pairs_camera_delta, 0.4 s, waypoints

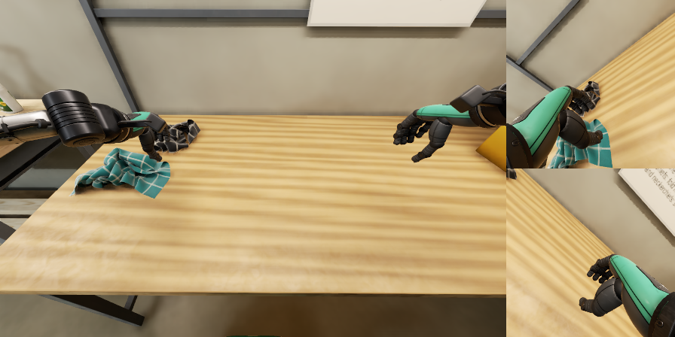R 369 -48 437, -1 67 74, -8 -74 67, 45, tips 15 17 124, 21 77 125, 4 77 125, -13 77 122, -28 80 109. L -244 -57 489, 0 53 85, 0 85 -53, 50, tips 15 -14 124, 21 -79 125, 4 -79 125, -12 -79 121, -28 -82 110. Base. Head 0 35. Camera 1281, 0 -73 -69

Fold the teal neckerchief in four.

R: position x=+2 y=+0 z=+1 rotation rx=+0.0 ry=-0.1 rz=+0.1 thumb thumb_x=+0 thumb_y=+0 thumb_z=+0 index index_x=+0 index_y=+0 index_z=+0 middle middle_x=+0 middle_y=+0 middle_z=+0 ring ring_x=+0 ring_y=+0 ring_z=+0 little little_x=+0 little_y=+0 little_z=+0 | L: position x=+1 y=+0 z=+0 rotation rx=+0.0 ry=-0.1 rz=+0.1 grip=+1 thumb thumb_x=+0 thumb_y=+0 thumb_z=+0 index index_x=+0 index_y=-1 index_z=+0 ring ring_x=+0 ring_y=+0 ring_z=+0 little little_x=+0 little_y=+0 little_z=+0 | base forward=+2 left=+64 turn_left=-0.1
